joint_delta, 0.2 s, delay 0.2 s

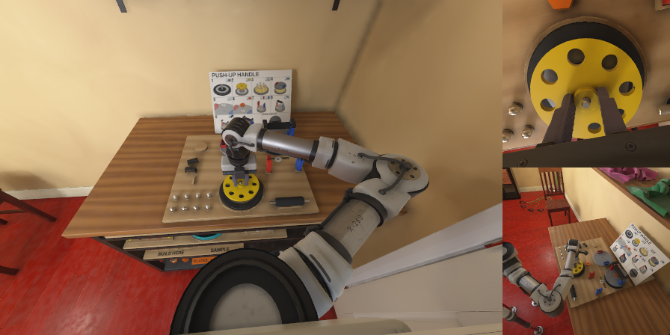R joints 63 95 -87 128 -84 90 -115, 619 6 74, 0 0 -100, -1 -100 0, 29. Torso joints 606. Base. Head -4 49. Camera 247 -6 575, 66 -5 -75, -7 -100 0

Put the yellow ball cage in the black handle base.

R497489470502473487504513 B500500500
